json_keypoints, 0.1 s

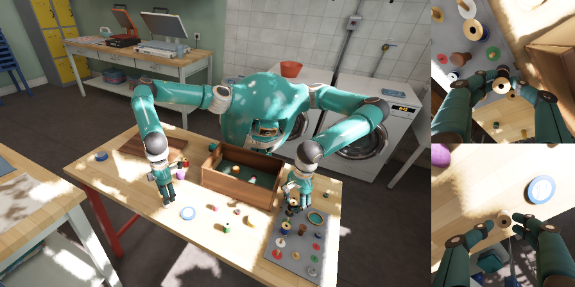R 444 -472 56, 2 2 -100, 87 49 3, 31, tips 0 -24 146, 12 23 147, -12 23 147. L 523 -13 60, 2 1 -100, -91 -42 -3, 19, tips 0 18 145, 12 -17 146, -12 -19 146. Base. Camera 986 -364 679, -81 11 -58, 11 99 3
{"right": {"points": [441.6, -473.9, 176.1, 422.0, -484.1, 55.5, 466.0, -459.1, 56.8], "thumb": [0.0, -24.5, 145.8], "index": [11.5, 23.2, 147.0], "middle": [-11.5, 23.4, 147.1]}, "left": {"points": [519.9, -14.2, 179.6, 505.2, -20.9, 59.1, 540.3, -4.8, 60.2], "thumb": [0.0, 17.9, 145.0], "index": [11.5, -17.1, 146.1], "middle": [-11.5, -18.5, 146.3]}, "base": [0.0, 0.0, 0.000]}

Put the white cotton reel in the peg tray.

{"right": {"points": [442.2, -474.0, 171.1, 422.9, -484.3, 50.4, 467.1, -459.2, 51.9], "index": [11.5, 23.0, 147.0], "middle": [-11.5, 23.2, 147.1]}, "left": {"points": [519.9, -14.1, 173.6, 511.8, -17.9, 53.3, 533.7, -7.8, 54.0], "thumb": [0.0, 8.6, 141.7], "index": [11.5, -10.1, 143.9], "middle": [-11.5, -11.3, 144.2]}, "base": [-0.1, 0.0, 0.000]}
